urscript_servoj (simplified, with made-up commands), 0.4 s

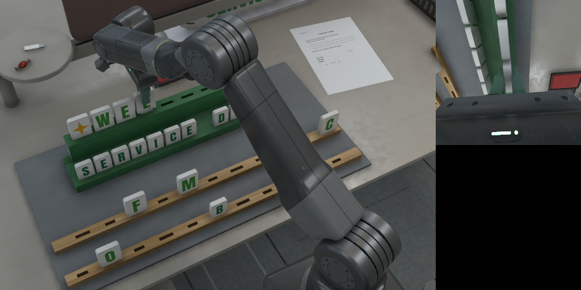R joints -20 58 52 0 70 -71, 703 167 150, 0 0 -100, 100 2 0, 11. Torso joints 438. Base. Camera -278 451 1223, 56 -28 -78, -45 -89 0
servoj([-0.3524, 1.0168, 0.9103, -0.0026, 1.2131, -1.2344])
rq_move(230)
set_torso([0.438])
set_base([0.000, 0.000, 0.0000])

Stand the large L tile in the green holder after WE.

servoj([-0.3517, 1.0271, 0.9157, -0.0030, 1.1956, -1.2345])
rq_move(255)
set_base([0.000, 0.000, 0.0001])
